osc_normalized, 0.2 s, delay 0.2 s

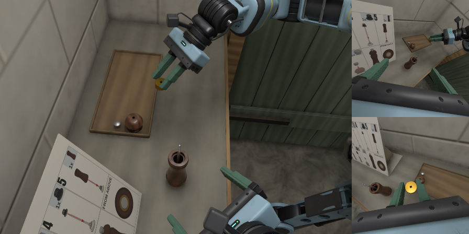R 520 -245 209, 57 43 -70, 60 -80 0, 30. L 413 81 280, 47 -68 -56, -68 -68 25, 110. Base. Camera 462 279 766, 2 -60 -80, -99 -9 5

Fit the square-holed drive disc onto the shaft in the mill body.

[-0.153, 0.267, 0.000, -0.003, -0.005, 0.105, 0.57, 0.000, 0.000, 0.000, 0.000, 0.000, 0.000, -1.00, 0.000, 0.000, 0.000]
